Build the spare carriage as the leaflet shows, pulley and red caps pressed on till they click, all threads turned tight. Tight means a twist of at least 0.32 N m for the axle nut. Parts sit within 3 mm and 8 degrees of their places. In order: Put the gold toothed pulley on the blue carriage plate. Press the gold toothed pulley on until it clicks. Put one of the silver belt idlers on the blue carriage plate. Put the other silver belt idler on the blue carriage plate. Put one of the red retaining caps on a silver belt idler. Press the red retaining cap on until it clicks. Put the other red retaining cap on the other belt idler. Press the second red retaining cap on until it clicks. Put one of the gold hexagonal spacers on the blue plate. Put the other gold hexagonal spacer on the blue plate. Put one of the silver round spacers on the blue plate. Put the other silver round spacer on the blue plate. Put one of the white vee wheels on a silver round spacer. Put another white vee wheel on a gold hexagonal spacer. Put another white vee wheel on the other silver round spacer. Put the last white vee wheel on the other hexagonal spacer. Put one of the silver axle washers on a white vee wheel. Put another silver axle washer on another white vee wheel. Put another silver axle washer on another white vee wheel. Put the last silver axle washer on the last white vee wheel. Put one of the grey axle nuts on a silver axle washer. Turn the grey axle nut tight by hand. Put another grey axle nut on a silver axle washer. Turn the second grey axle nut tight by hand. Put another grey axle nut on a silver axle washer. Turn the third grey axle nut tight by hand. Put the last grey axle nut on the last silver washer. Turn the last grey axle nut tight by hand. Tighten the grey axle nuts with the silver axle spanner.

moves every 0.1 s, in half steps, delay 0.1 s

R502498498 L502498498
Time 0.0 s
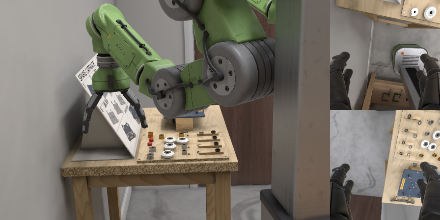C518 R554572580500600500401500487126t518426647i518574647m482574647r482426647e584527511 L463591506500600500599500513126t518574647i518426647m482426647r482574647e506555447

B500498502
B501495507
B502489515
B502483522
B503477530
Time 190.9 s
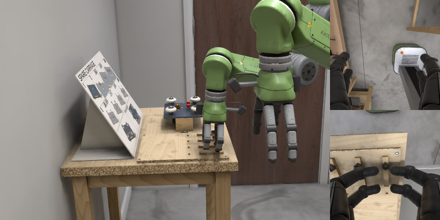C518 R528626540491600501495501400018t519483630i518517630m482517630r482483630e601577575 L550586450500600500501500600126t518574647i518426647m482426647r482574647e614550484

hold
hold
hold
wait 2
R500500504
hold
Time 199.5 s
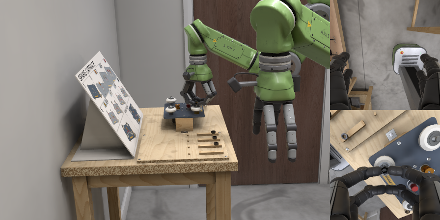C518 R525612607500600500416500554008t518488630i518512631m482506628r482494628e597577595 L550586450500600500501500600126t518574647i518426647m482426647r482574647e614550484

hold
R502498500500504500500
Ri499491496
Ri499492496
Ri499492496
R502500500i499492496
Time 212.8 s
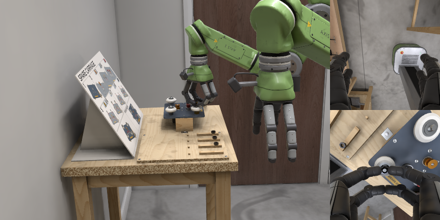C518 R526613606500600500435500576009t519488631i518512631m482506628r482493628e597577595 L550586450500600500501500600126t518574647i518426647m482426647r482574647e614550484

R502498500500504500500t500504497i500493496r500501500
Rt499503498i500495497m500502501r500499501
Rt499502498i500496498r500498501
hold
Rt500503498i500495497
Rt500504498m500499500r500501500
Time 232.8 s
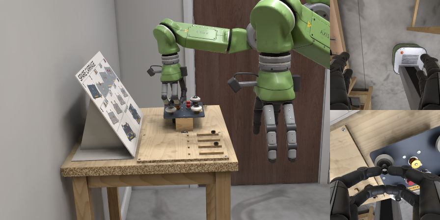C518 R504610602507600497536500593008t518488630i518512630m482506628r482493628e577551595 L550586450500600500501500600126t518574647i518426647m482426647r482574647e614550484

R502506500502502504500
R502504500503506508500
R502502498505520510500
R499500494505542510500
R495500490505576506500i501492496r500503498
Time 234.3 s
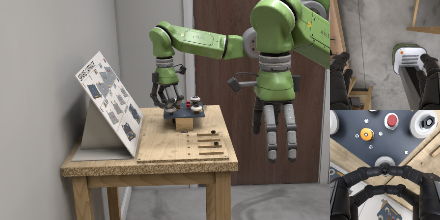C518 R496612601500600500555500416008t518488630i518512630m482506628r482494628e573558594 L550586450500600500501500600126t518574647i518426647m482426647r482574647e614550484

R500498520500622500500
R504498520500622500500i501492496
R508500519500622500500i501491496
R512500517500622500500i501491495
R516500514500622500500i501492495m500497498
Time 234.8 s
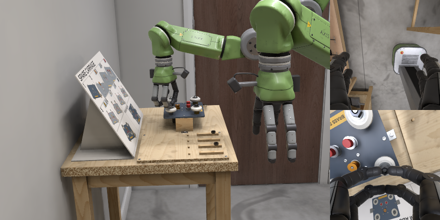C518 R496612606500600500459500409008t518488630i518512630m482506628r482494628e572559596 L550586450500600500501500600126t518574647i518426647m482426647r482574647e614550484

R519498512500622500500i501492496
R521500508500622500500i501492496
R521500504500622500500i501491496m500496498
R522498498500620500500i501491495
R521498494500622500500i501491495
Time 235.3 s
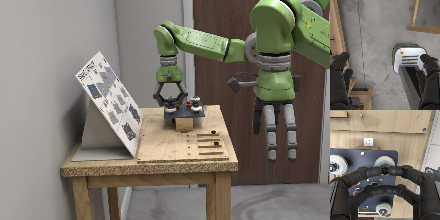C518 R500612608500600500400500508008t518488630i518512630m482506628r482494628e575563597 L550586450500600500501500600126t518574647i518426647m482426647r482574647e614550484

R517500492500614500500i501491495
R511500493500572500500i501491495
R506498497500528500500i501491496
Ri501491496
Ri502491496
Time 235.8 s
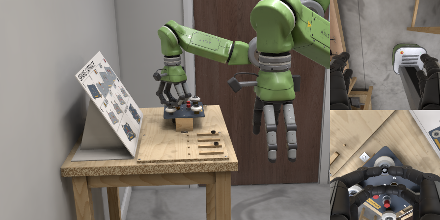C518 R503612607500600500426500568008t518488630i518512630m482506628r482494628e578566597 L550586450500600500501500600126t518574647i518426647m482426647r482574647e614550484

Rt500504498i501493496m500497498r500503498
R502500500500496500500t500501499i500498499m500499499r500501499
R500500502500486500500t500499500i500501500m500501500r500499500
R494500505500446500500t500499500i500501500
R489498507500404500500t500498500i500502500m500502500r500498500
R485498508500384500500t500497500i500502500m500503500r500497500
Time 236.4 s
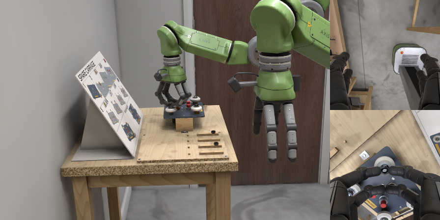C518 R502612607500600500416500554011t518487630i518514630m482507628r482493628e577565597 L550586450500600500501500600126t518574647i518426647m482426647r482574647e614550484

R482498504500380502500t500496500i500504500m500504500r500496500
R484498498500380502500t500496500
R485496493500380500500t500499500i500501500m500505501r500495501
R487496491500380500500m500505501r500495501
R489498487500380502500m500504502r500496502
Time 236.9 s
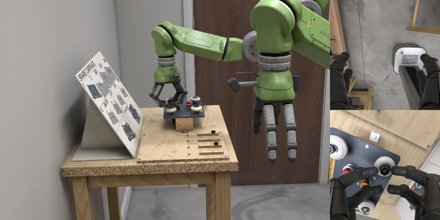C518 R498612608500600500413500451020t518482630i518518631m482512629r482488628e573561597 L550586450500600500501500600126t518574647i518426647m482426647r482574647e614550484

R492498485500380502500m500503501
R496500484500382500500m500502501r500498501
R498498482500380500500
R502498482500380500500
R508498481500380502500
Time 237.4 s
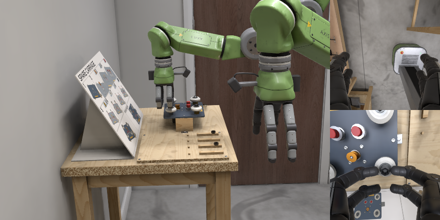C518 R495612604500600500503500400018t518483630i518517630m482516630r482484630e572558596 L550586450500600500501500600126t518574647i518426647m482426647r482574647e614550484

R512498485500380502500
R515498486500382500500
R517498490500380500500
R519498492500380500500
R520500496500380500500
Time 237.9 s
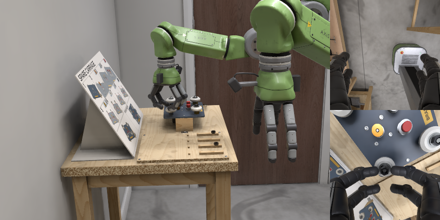C518 R498612600500600500590500457018t518483630i518517630m482517630r482483630e575558594 L550586450500600500501500600126t518574647i518426647m482426647r482574647e614550484

R520500500500380500500
R521500506500380500500
R519498508500380500500
R517498512500380500500
R514498515500380500500
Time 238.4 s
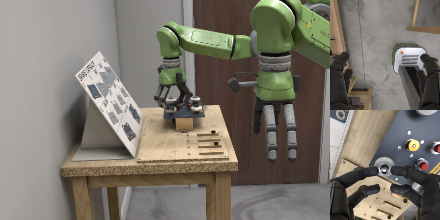C518 R503612600500600500580500560018t518483630i518517630m482517630r482483630e580558594 L550586450500600500501500600126t518574647i518426647m482426647r482574647e614550484

R510500517500388500500
R505500512500428500500
R502498504500472500500
hold
hold
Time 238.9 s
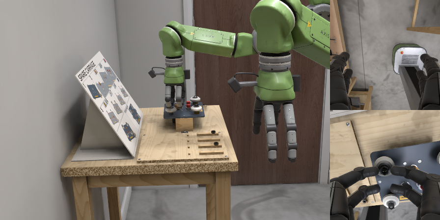C518 R504612603500600500516500599018t518483630i518517630m482517630r482483630e581556595 L550586450500600500501500600126t518574647i518426647m482426647r482574647e614550484

R502498500500504500500t500503500i500497500m500498500r500503500
R502498500500510500500t500505500i500495500m500495500r500505500
R499498494500538500500
R497498490500570500500t500504500i500495500m500495500r500505500
R495498488500594500500t500501499i500496498m500497498r500504498
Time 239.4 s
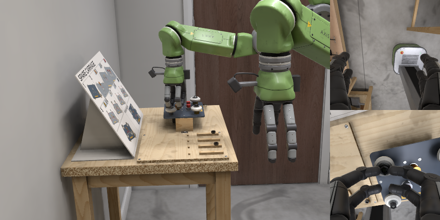C518 R504612603500600500522500598012t518486630i518514631m482514630r482486630e581556595 L550586450500600500501500600126t518574647i518426647m482426647r482574647e614550484

R493500489500606500500t500507495i500487492m500489493r500511493
R489500489500612500500t500512491i500480485m500482487r500518487
R485498491500614500500t500513491
R485496495500614500500t500513493i500481489m500486492r500514492
R484496500500612500500t500512494i500482490m500488493r500512493
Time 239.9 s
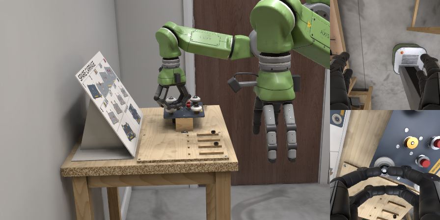C518 R501613599500600500594500533007t518488629i518511629m482506626r482495626e578558594 L550586450500600500501500600126t518574647i518426647m482426647r482574647e614550484

R484496504500612500500t500511494i500483491m500489494r500511494
R487498507500614500500t500510495i500484491m500491495r500510495
R489500509502614500500t501508495i500486492m500493496r500508496
R489498513502612500500t501507496i500488493m500494497r500506497
R493498515500612500500t500506496i500489494m500495498r500505497
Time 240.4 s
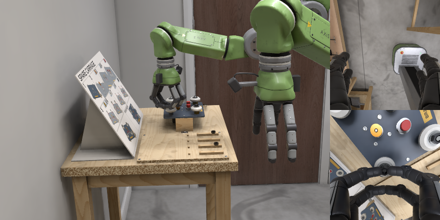C518 R497613600500600499583499444007t518488630i518511630m482506627r482495627e574558594 L550586450500600500501500600126t518574647i518426647m482426647r482574647e614550484

R496498517500614502500t500506497i500490495m500496499r500504498
R500498518500614500500t500505497m500497499r500503498
R504498518500612500500i500491496
R506500517500612500500r500503498
R510500517500612500500m500498499
